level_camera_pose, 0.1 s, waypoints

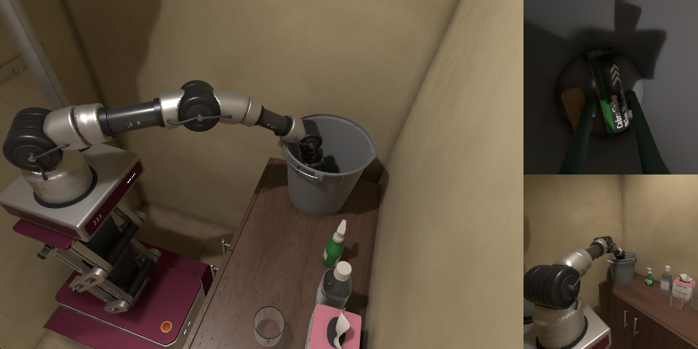R 229 907 758, 28 96 5, 94 -28 19, 58. Camera 955, 2 75 66, 100 -3 0
R557727440528596505594472519058

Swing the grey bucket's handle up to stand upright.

R555719439528596506594472519058
